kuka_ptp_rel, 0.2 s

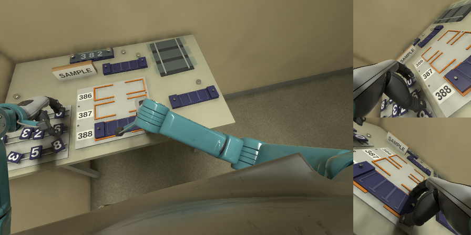R joints 27 3 -54 104 -10 -86 57, 434 31 27, 1 12 -99, 100 0 1, 53, tips 15 10 124, 21 79 125, 4 79 124. L joints 13 25 -2 125 21 -91 16, 456 289 98, 0 0 -100, -100 0 0, 70, tips 15 -4 124, 21 -89 125, 4 -89 125. Torso joints 300. Base. Camera 133 -16 556, 46 -12 -88, -25 -97 0

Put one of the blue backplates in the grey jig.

R: GRIP(57.2)
R: SET_thumb({thumb_x 0.0, thumb_y -7.3, thumb_z 0.4})
R: SET_index({index_x 0.0, index_y 5.5, index_z 0.4})
R: SET_middle({middle_x 0.1, middle_y 3.1, middle_z 0.5})
L: PTP_REL {A1 -0.09, A2 0.03, A3 0.06, A4 0.07, A5 0.04, A6 0.02, A7 -0.01}
L: GRIP(69.7)
